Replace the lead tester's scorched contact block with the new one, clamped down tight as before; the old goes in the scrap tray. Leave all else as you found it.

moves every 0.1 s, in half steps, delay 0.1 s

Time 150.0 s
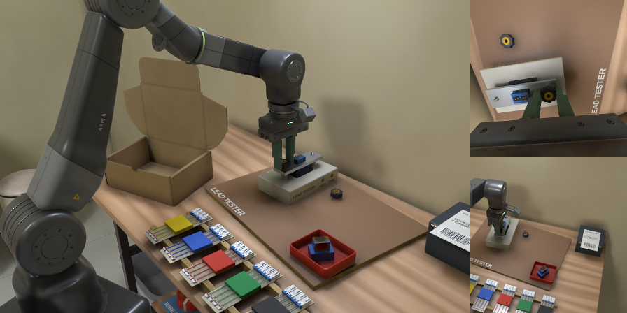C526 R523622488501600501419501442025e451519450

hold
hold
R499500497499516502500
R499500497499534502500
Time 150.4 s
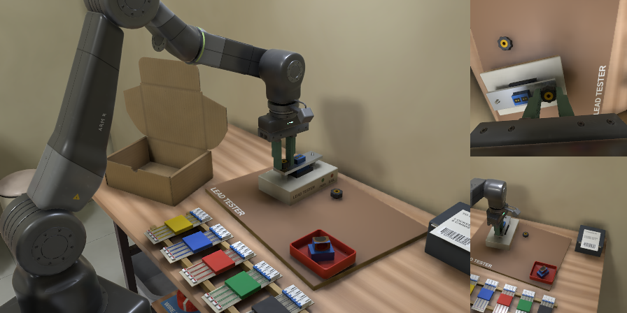C526 R523622488501600500415501448025e451519450

R499500497499542502500
R499500497499544502500
R499500497499544502500
R499500497499544502500
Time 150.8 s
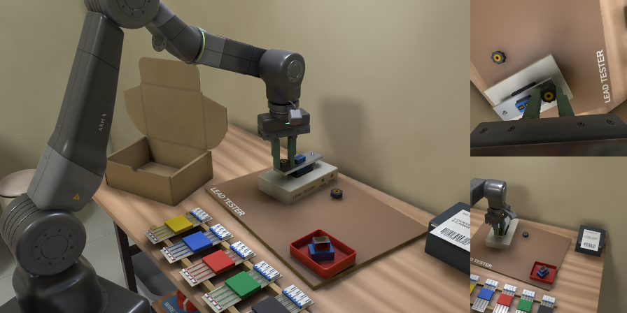C526 R523622488501600500403501476025e451519450

R499500497499544502500
R499500497500542500500
R498500499500528500500
hold
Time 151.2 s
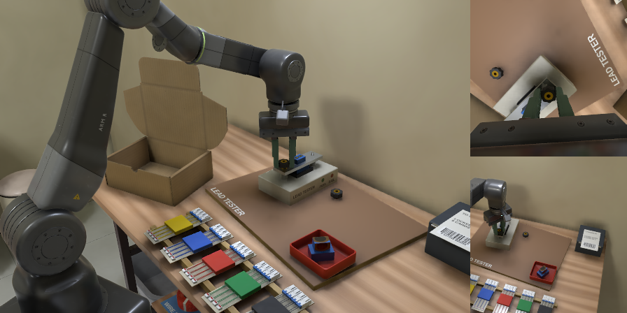C526 R523622488500600500400500505025e451519450

hold
R499500497500502500511
hold
hold
hold
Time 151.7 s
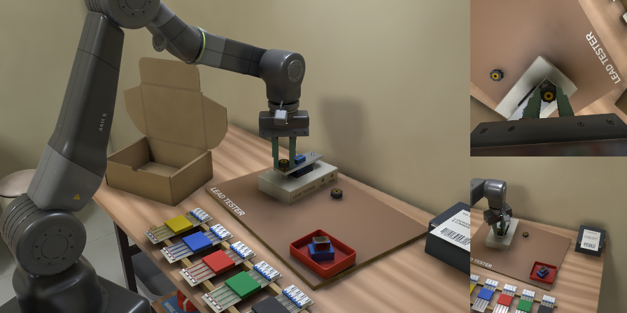C526 R523622488500600500400500507025e451519450

hold
hold
R496490498
R496482498500494500505
R497468501500478500500
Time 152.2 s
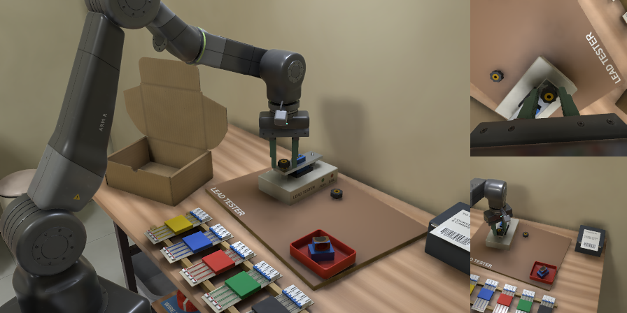C526 R523622488500600500400500507036e451519450

R500458500502460501500
R505456498502438501500
R511462494500420500500
R523482493500412500500
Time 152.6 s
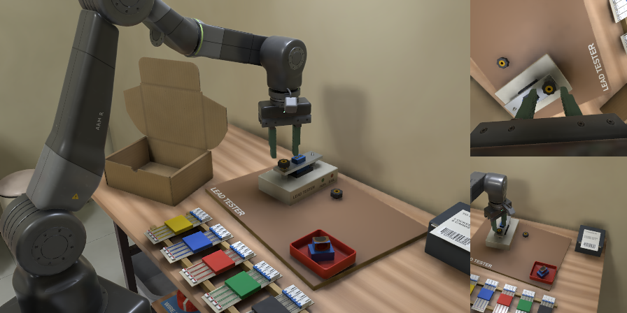C526 R523615488500600501401500485041e449517448

R536500490500408500500
R546518486500406500500
R550526483500406500500
R551530484500406500500
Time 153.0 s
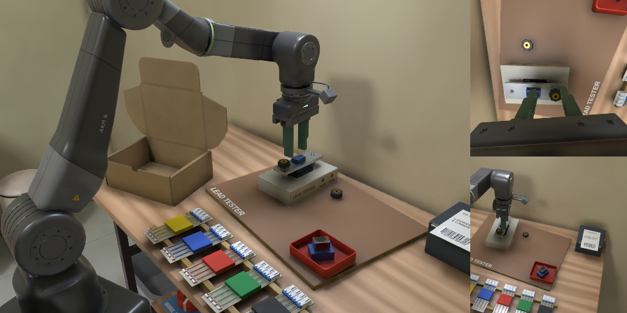C526 R530613487500600500432500427041e454520448

R551530484501406498500
R551530484501406498500
R551530486500406500500
R546532486500406500500
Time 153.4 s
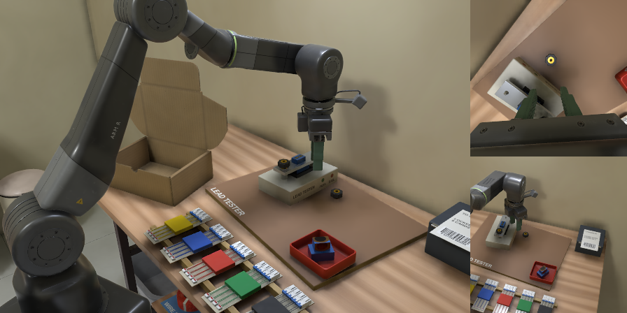C526 R541620483500600500495500400041e464526450

R541536488501408498500
R528536491501416498500
R518534495500428500500
R508526497500450500500
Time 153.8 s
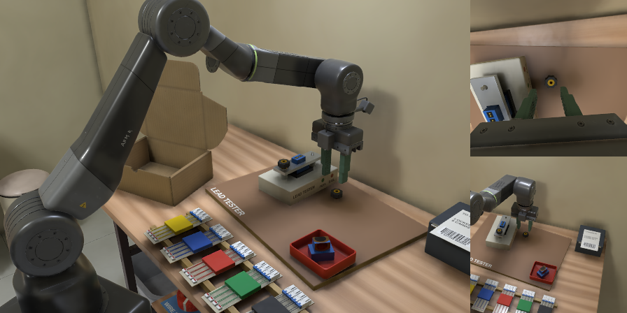C526 R552628481500600500565500424041e472532452

R501518498501470498500
R496506498501486498500
hold
hold
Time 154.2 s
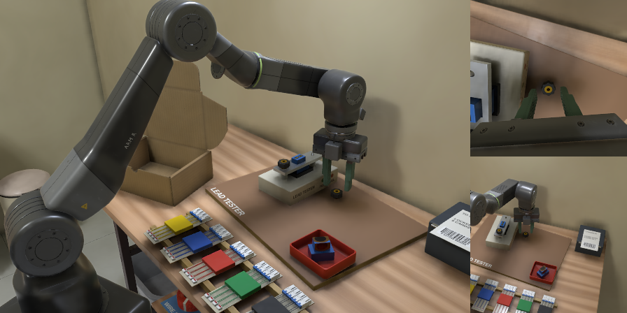C526 R553633480500600500583500444041e474534453

R498498499500500500500
hold
R497500501
R497506501500502500500
R498514499500506500500
R498522499500508500500
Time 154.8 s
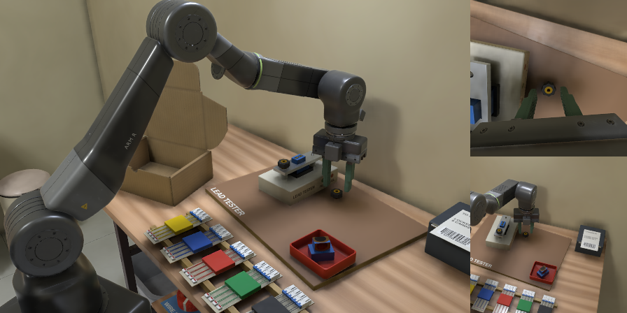C526 R553634480500600500583500444041e474535453

R496524498498506499500
R496520500498504499500
R497512501
hold
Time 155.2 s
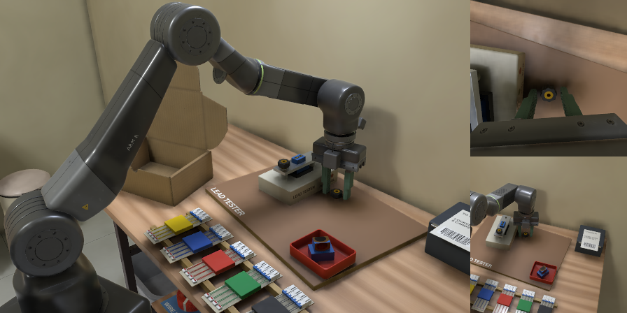C526 R553639480500600499580500440041e476536454

hold
R498498499501500498479
hold
hold
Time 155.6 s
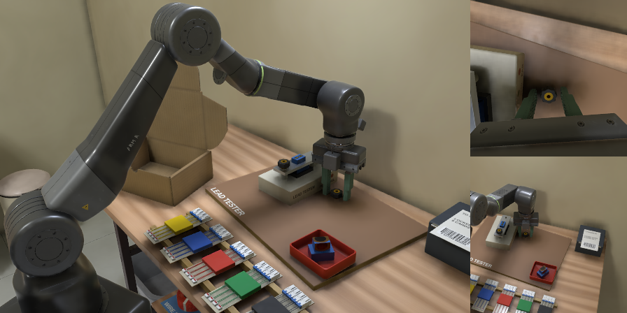C526 R553639480500600500580500440041e476536454

hold
hold
hold
R498498499500500500493
R498498499500500500504
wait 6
R497490501500494500500
R496482503500486500500
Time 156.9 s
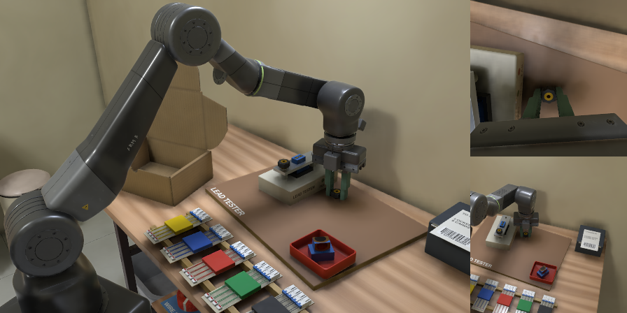C526 R553639480500600500580500440025e476537454

R495470506500470500500
R491460509500452500500
R491452515500430500500
R489448519500416500500
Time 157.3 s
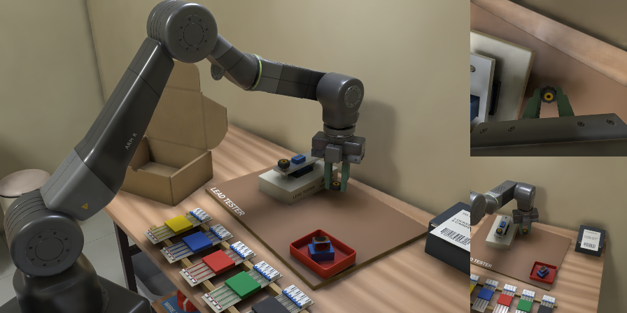C526 R553634482500600500591500460025e474535454

R486448525500410500500
R484454530502408501500
R480460537500406500500
R478464543500406500500
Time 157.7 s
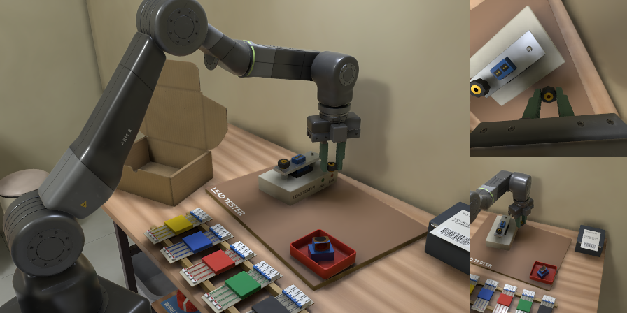C526 R550623487500600500597500524025e470532454

R477470544500406500500
R477476544500406500500
R477488544500410500500
R479498541502418501500
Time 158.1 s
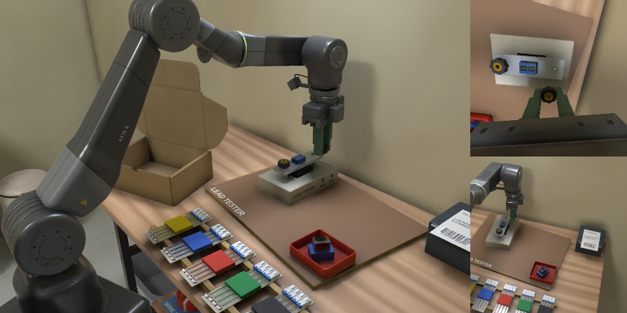C526 R546617497500600500558500582025e466531457

R485508533502436501500
R488514521500456500500
R493512510500476500500
R496506503
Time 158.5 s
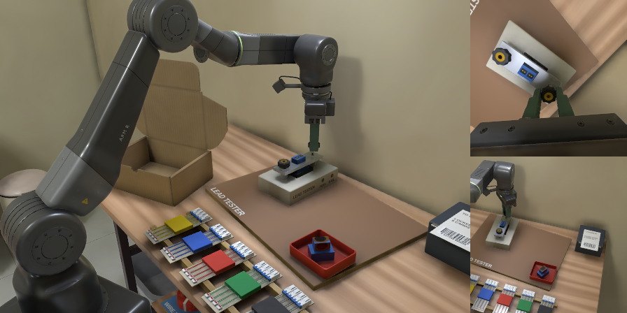C526 R543619504500600500513500599025e465532461

R498502499
hold
hold
hold
hold
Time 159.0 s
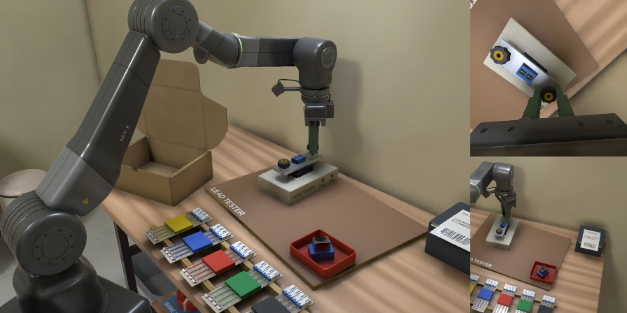C526 R542620504500600500509500600025e466532461

R498500499
R498504499
R498508499
R496508500
hold
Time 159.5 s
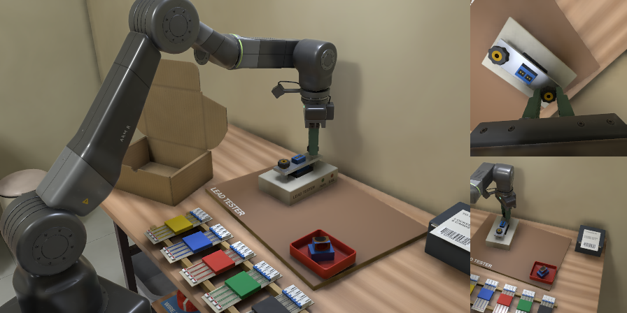C526 R543621504500600500509500600025e466533462

hold
R498500499500546500500
R498500499500592500500
R498500499500608500500
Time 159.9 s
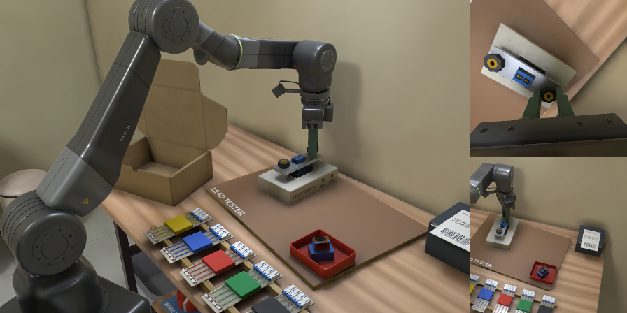C526 R542621504500600500532500595025e466533462

R498500499500610500500
R497500501500610500500
R497500501500610500500
R497500501500610500500
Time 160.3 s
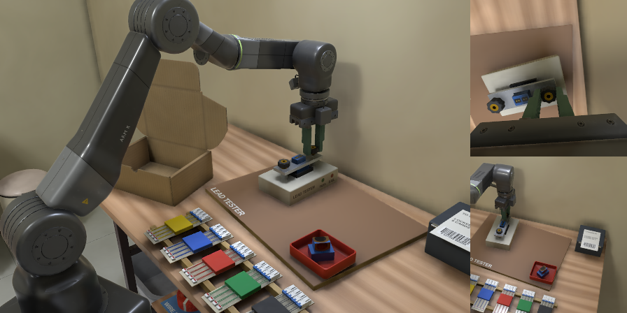C526 R542621504500600500591500541025e466533462

R497500501500610500500
R497500501500610500500
R498500499500612500500
R498500499500612500500
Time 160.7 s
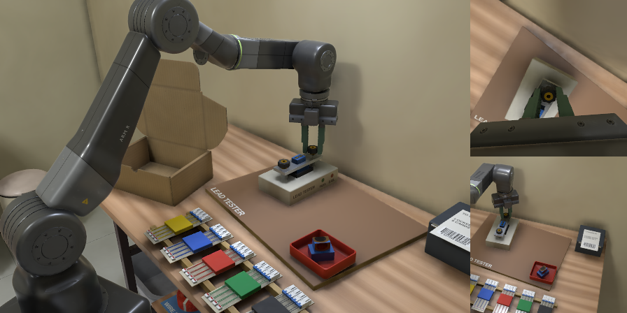C526 R542621504500600500592500461025e466533462

R498500499500610500500
R497500501500610500500
R497500501500610500500
R497500501500610500500
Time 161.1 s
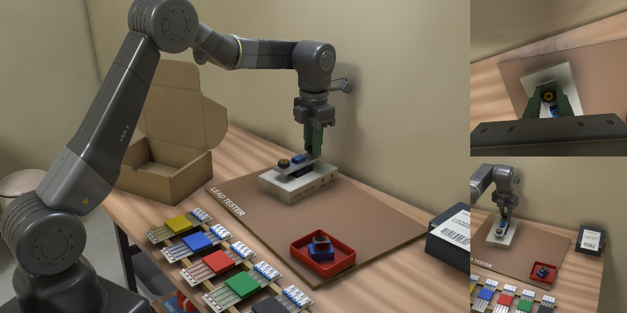C526 R542622504500600500543500410025e466532461

R498500499499610502500
R498500499500612500500
R498500499500612500500
R498500499500610500500
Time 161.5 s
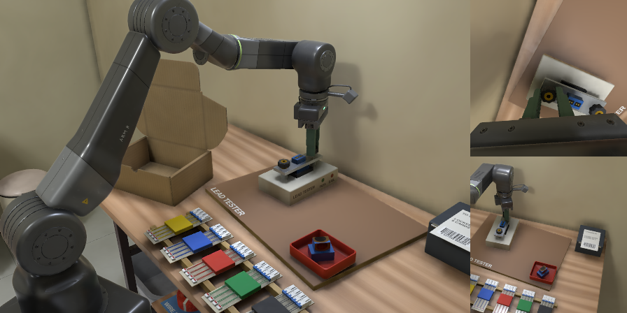C526 R542622504500600500452500412025e466532462

R498500499500610500500
R498500499500610500500
R498500499500604500510
R498500499500572500508
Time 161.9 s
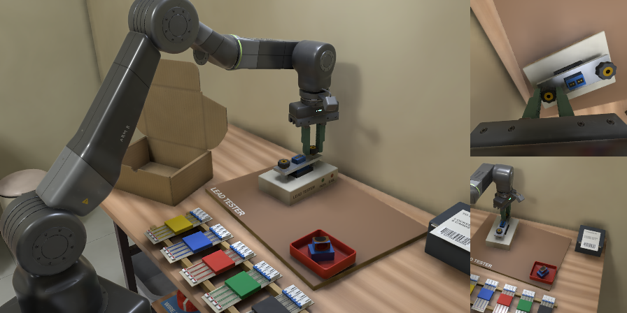C526 R542622504500600500406500465025e466533462

R498500499500536500500
hold
R498500499500502500500
R498498499500500500500
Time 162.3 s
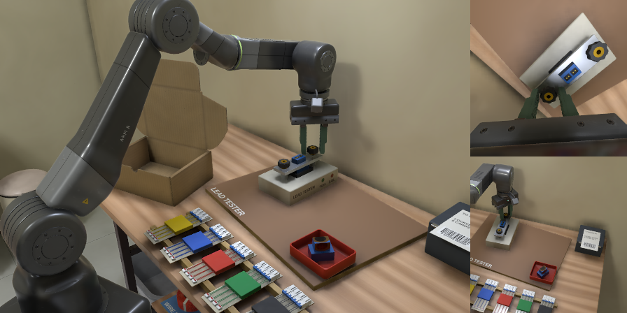C526 R542622504500600500400500500033e466533462

hold
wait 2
R496498500500458500500
R496498500500414500500
R498498499500398500500
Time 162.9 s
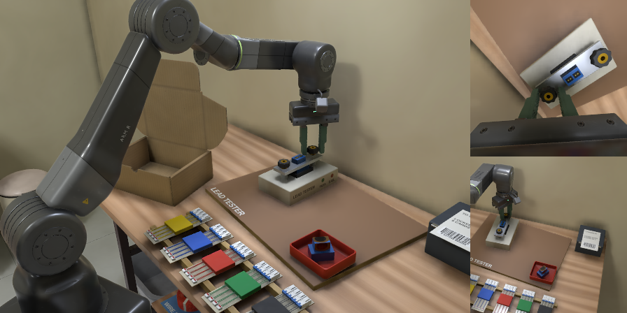C526 R542622504500600500402500479033e466533462

R498498499500396500500
R498498499500396500500
R498496499500398500500
R498496499500398500500
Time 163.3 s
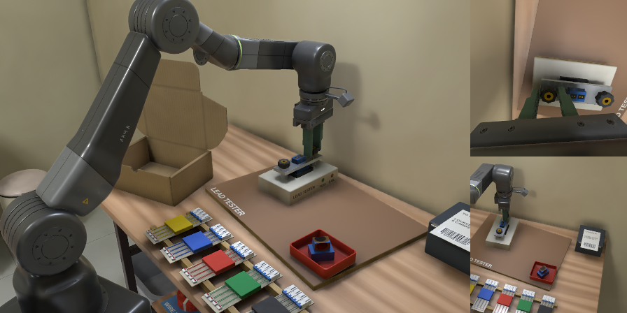C526 R542622504500600500445500416033e466533462

R498498499500396500500
R498498499500396500500
R498498499500398500500
R496498498500398500500
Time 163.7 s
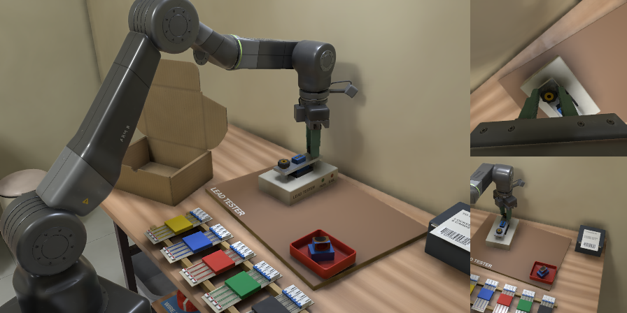C526 R542622504500600500519500402033e466533462

R496498498500396500500
R498498499500396500500
R498498499500396500500
R498498499500398500500
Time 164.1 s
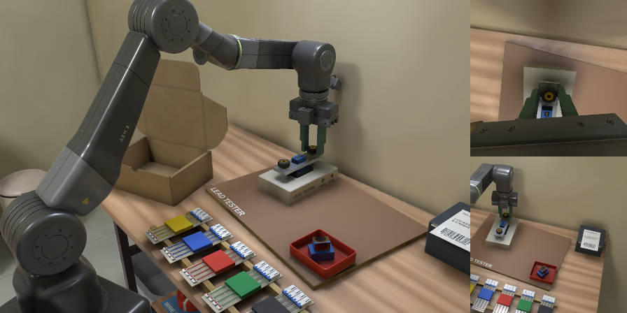C526 R542622504500600500583500444033e466532462

R498498499500398500500
R498498499500396500500
R498498499500396500500
R498498499500398500500
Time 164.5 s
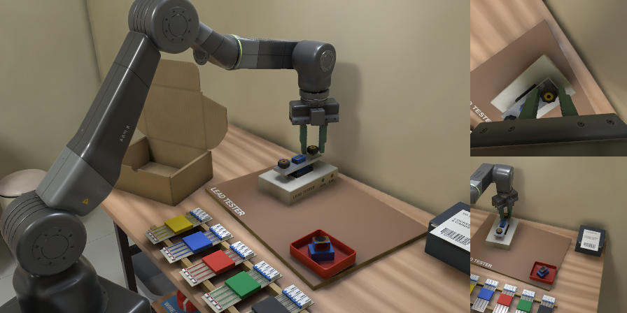C526 R542622504500600500598500517033e466533462

R498498499500404500487
R498498499500432500500
R498498499500466500500
R496498498500488500500
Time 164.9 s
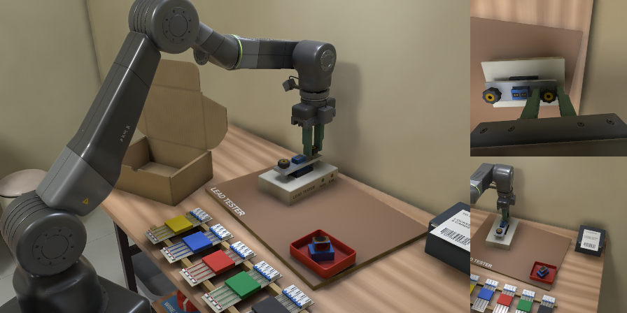C526 R542621504500600500572500569025e466533462

hold
hold
R498498499500508500493
R498498499500544500504
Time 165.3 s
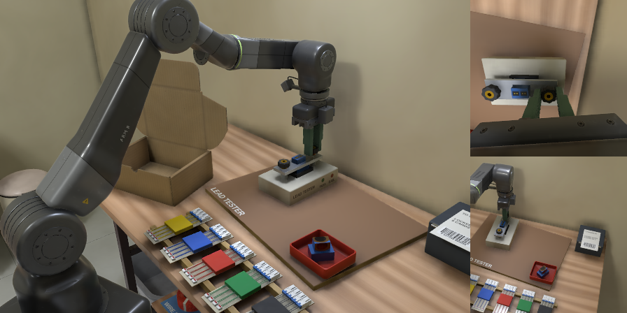C526 R542621504500600500570500571025e466533462

R498498499500582500500
R498498499500598500500
R498498499500602500500
R498498499500604500500
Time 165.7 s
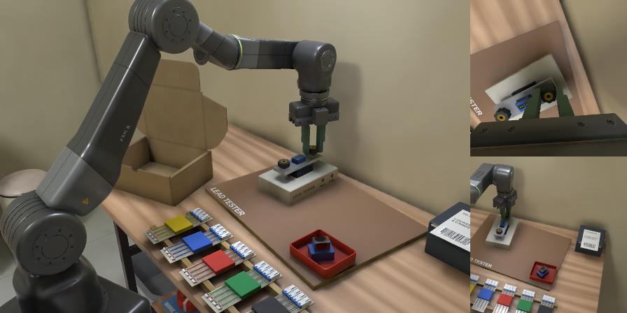C526 R542622504500600500598500519025e466533462

R498498499500604500500
R498498499500602500500
R498498499500602500500
R498498499500604500500
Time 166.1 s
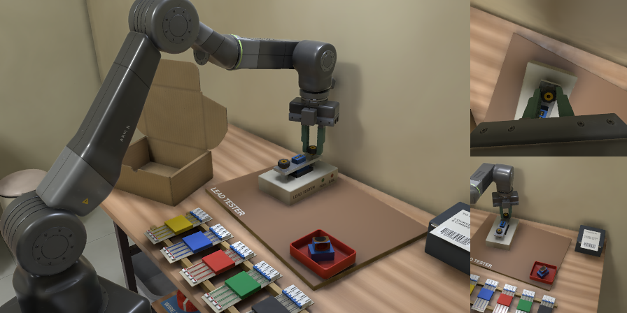C526 R542622504500600500589500453025e466533462

R498498499498604499500
R498498499498604499500
R497498501498604499500
R498498499498602499500
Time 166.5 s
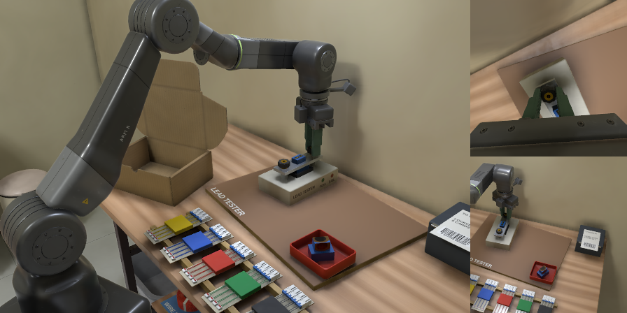C526 R542622504500600500530500405025e466533461

R498498499500602500500
R498498499500604500500
R498498499498604499500
R497498501500602500500
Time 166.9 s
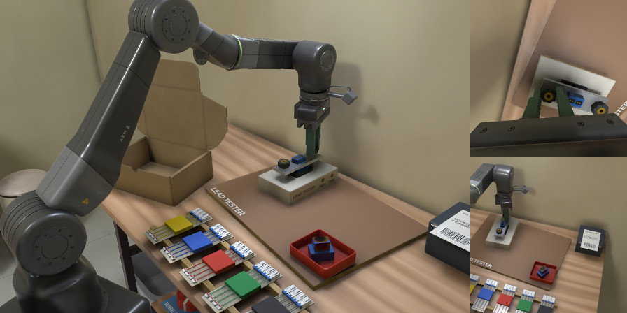C526 R542622504500600500447501416025e466532461

R497498501500602500500
R497498501499604502500
R498498499500598500510
R498498499500566500508
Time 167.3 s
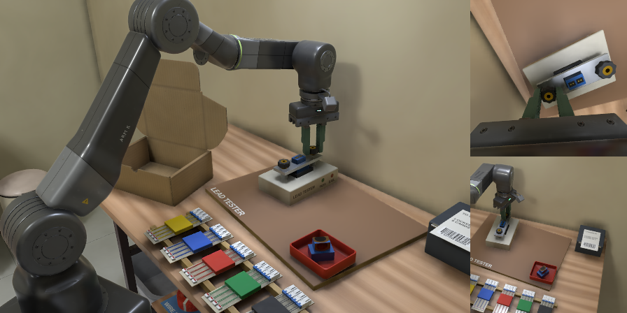C526 R542622504500600500405500468025e466533462

R497498501500534500500
hold
hold
hold
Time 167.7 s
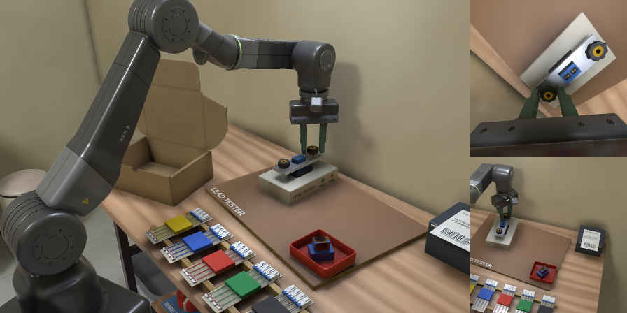C526 R542622505500600500400500500033e466533462

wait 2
R496498498500458500500
R496498498500414500500
R498498499500396500500
R498498499500396500500
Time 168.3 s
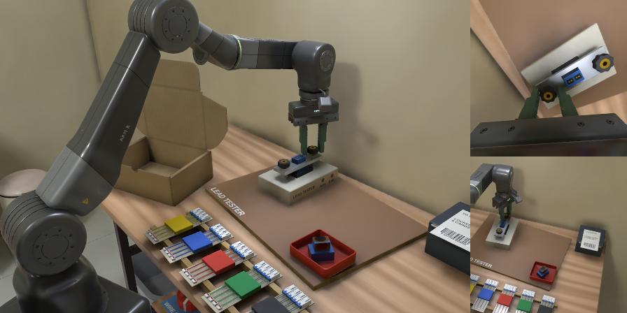C526 R542622504500600500402500478033e465532462

R498498499500396500500
R498498499500396500500
R498498499500396500500
R498498499500396500500
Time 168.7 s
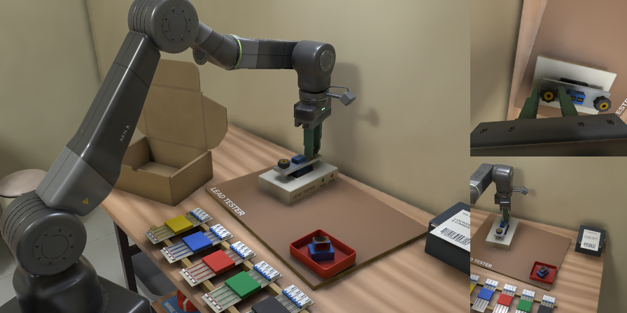C526 R542622504500600500455500411033e465532462

R498498499500396500500
R498498499500396500500
R498498499500396500500
R498498499500396500500
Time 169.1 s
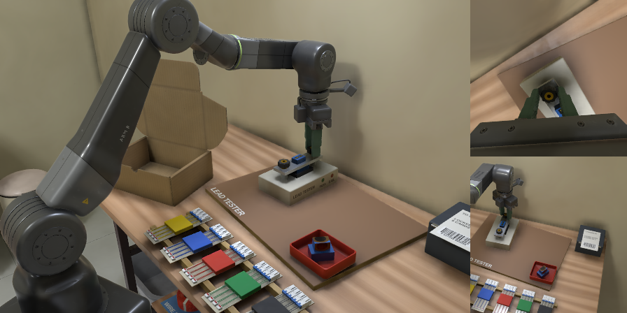C526 R542622504500600500530500405033e466532462

R496498498500396500500
R496498498500396500500
R498498499500396500500
R498498499500396500500
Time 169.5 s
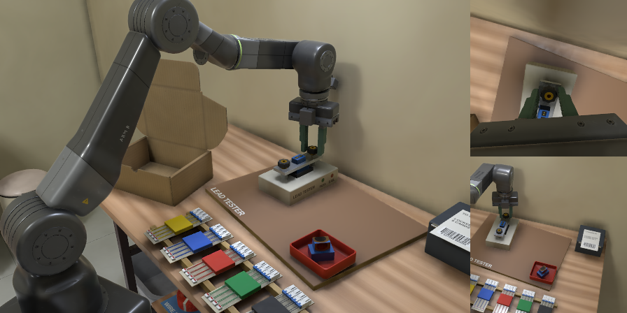C526 R542622504500600500589500454033e466532461

R498498499500396500500
R498498499500394500500
R498498499500394500500
R498498499500402500487
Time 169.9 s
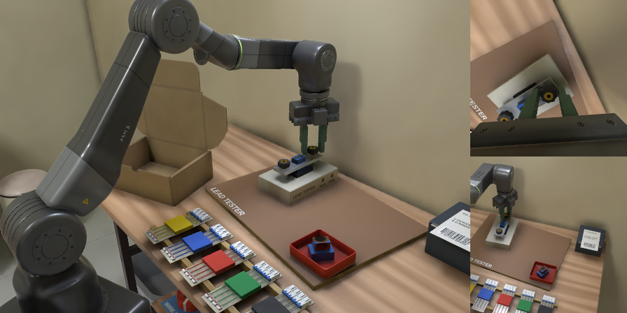C526 R542622504500600500595500530033e466533462

R498498499500434500500
R498498499500466500500
hold
hold
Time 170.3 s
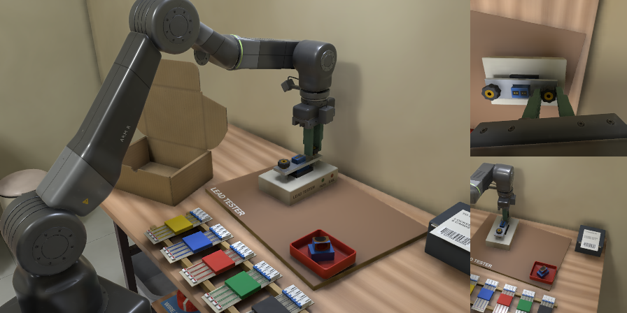C526 R542622504500600500568501573025e466533462

R498498499501500498500
R498498499501506498493
R498498499500544500504
R498498499500584500500
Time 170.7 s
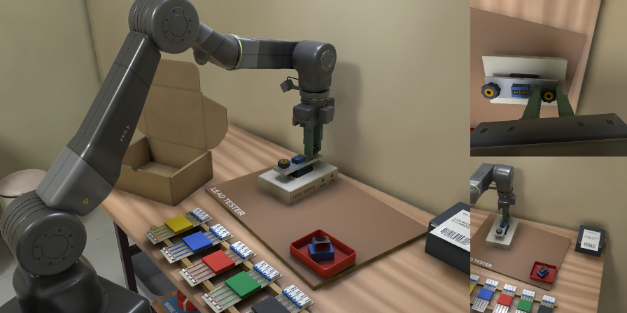C526 R542622504500600500567500574025e466533462

R498498499500600500500
R498498499500604500500
R498498499500604500500
R498498499498604499500
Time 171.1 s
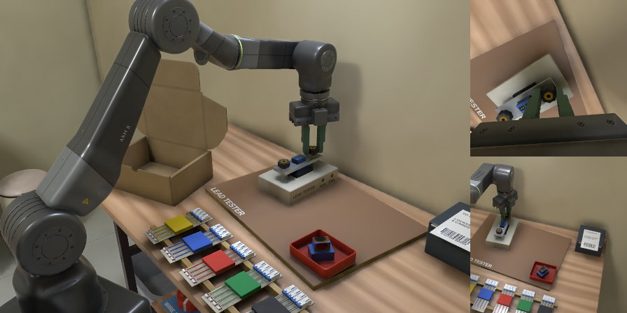C526 R542622504500600500599500513025e466533462

R498498499498604499500
R498498499500604500500
R498498499498604499500
R498498499498604499500
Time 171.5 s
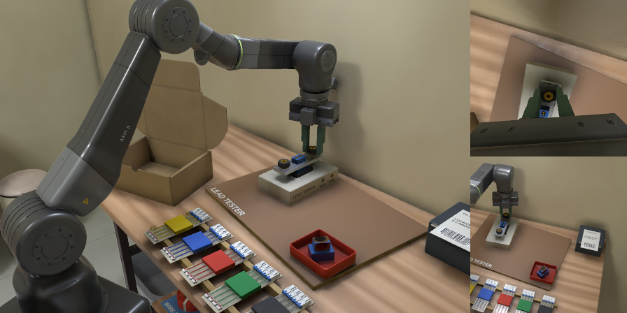C526 R542622504500600500585501447025e466533461

R498498499498604499500
R498498499498604499500
R498498499498604499500
R498498499498606499500
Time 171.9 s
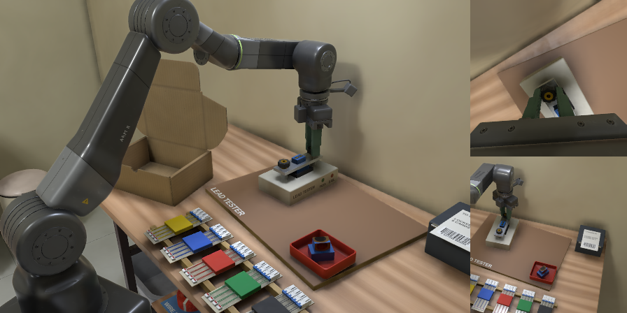C526 R542622504500600501514501401025e466533461

R498498499498606499500
R498498499498604499500
R498498499500604500500
R498498499500604500500
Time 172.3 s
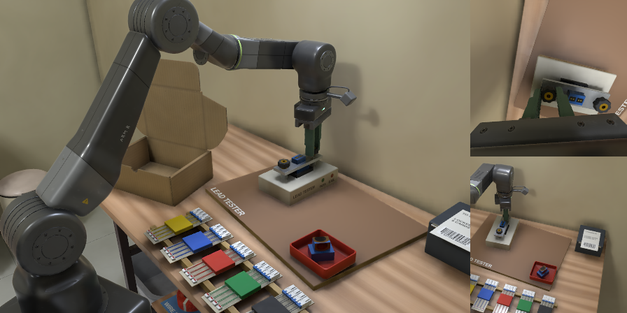C526 R542622504500600500447500415025e466532462

R498498499499604502500
R498498499499598502510
R496498498500568500508
R496498498500534500500
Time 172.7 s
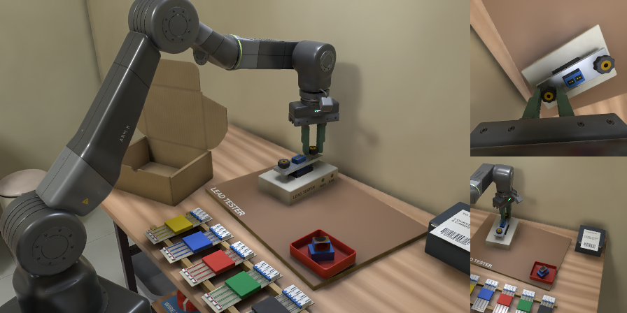C526 R542622504500600500401500484025e466533462

R496498498499512502500
R498498499
R498500499500500500500
hold
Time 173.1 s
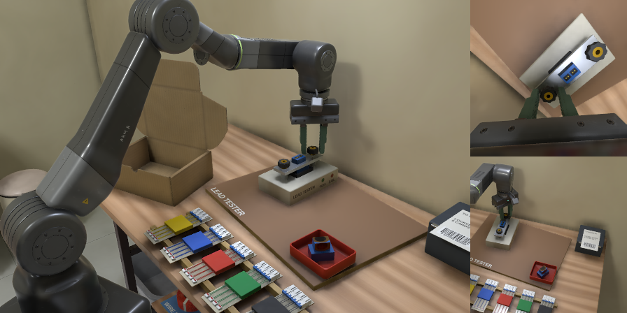C526 R542622504500600500400500500033e466533462

hold
hold
R498498499500456500500
R498498499500412500500
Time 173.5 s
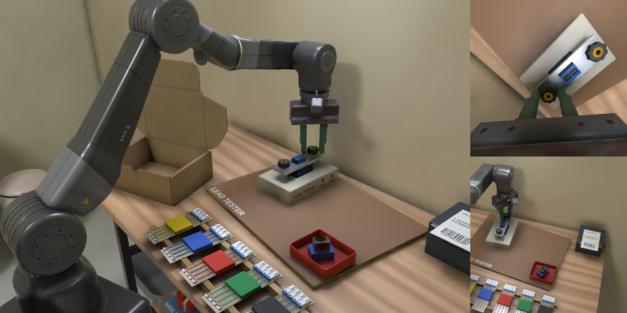C526 R542622504500600500400500496033e466533462

R498498499500396500500
R498498499500396500500
R498498499500396500500
R498498499502396501500
